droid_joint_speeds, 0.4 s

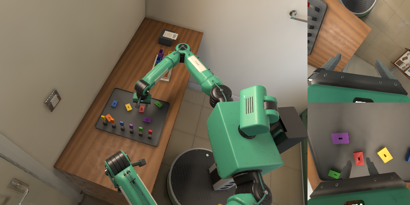R joints 78 72 -84 117 -96 87 -34, 488 -383 872, -1 0 -100, 98 -20 -1, 46. L joints 109 29 -92 88 106 -97 60, 617 117 1092, 0 0 -100, 0 100 0, 110. Torso joints 573. Base. Camera 558 349 2052, -11 -54 -84, -99 11 6

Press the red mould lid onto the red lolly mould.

[-0.05, -0.01, -0.02, -0.02, -0.04, -0.05, -0.01, 0.58, 0.00, 0.00, 0.00, 0.00, 0.00, 0.00, 0.00, 0.00, 0.000, 0.000, 0.000, 0.000]
